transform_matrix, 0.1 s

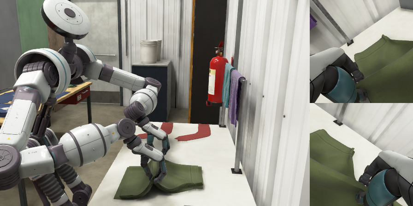R 584 -313 885, 2 0 -100, 100 0 2, 3, tips 22 50 151, 30 74 154, 6 73 154. L 576 -78 882, 3 0 -100, -100 -1 -3, 4, tips 22 -50 151, 30 -74 154, 6 -74 153. Base. Camera 729 -1372 1502, -13 96 -26, 99 13 0
right matrix: -0.003 1.000 0.021 0.584 1.000 0.003 -0.003 -0.313 -0.003 0.021 -1.000 0.885; gripper: 0.003; thumb: 0.022 0.050 0.151; index: 0.030 0.074 0.154; middle: 0.006 0.073 0.154
left matrix: 0.006 -1.000 0.031 0.576 -1.000 -0.006 0.005 -0.078 -0.005 -0.031 -1.000 0.882; gripper: 0.004; thumb: 0.022 -0.050 0.151; index: 0.030 -0.074 0.154; middle: 0.006 -0.074 0.153
base: 0.000 0.000 0.000

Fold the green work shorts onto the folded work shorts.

right matrix: -0.003 1.000 0.021 0.584 1.000 0.003 -0.003 -0.313 -0.003 0.021 -1.000 0.888; gripper: 0.000; thumb: 0.026 0.075 0.140; index: 0.029 0.054 0.146; middle: 0.006 0.063 0.150
left matrix: 0.006 -1.000 0.030 0.576 -1.000 -0.006 0.005 -0.079 -0.005 -0.030 -1.000 0.885; gripper: 0.000; thumb: 0.026 -0.074 0.140; index: 0.029 -0.055 0.146; middle: 0.007 -0.066 0.150
